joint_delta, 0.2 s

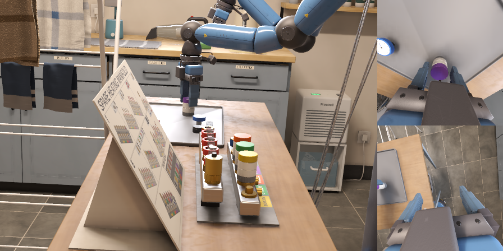R joints 17 12 119 6 -111 -13, 518 -323 1073, 34 0 -94, 0 -100 0, 94. L joints -22 33 59 0 -92 47, 586 15 913, 0 1 -100, 43 -90 -1, 55. Torso joints 786. Base. Camera 581 1864 1338, 0 -96 -27, -100 -1 5

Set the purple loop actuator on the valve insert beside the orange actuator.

L500501486500515500500 B500500500
